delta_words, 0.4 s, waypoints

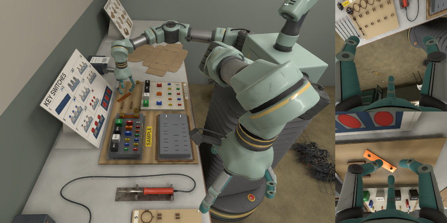R -215 705 894, 0 100 -1, 53 1 85, 43, tips 0 -30 147, 26 15 146, -26 15 146. L 148 401 203, 0 100 0, -21 0 98, 142, tips 0 82 147, 71 -41 147, -71 -41 147. Base. Camera 754, 3 70 72, 100 -4 0

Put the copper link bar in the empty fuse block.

R left 6 near 13 ccw 52 open 1t500500500i500500500m500500500 L right 0 B500500500
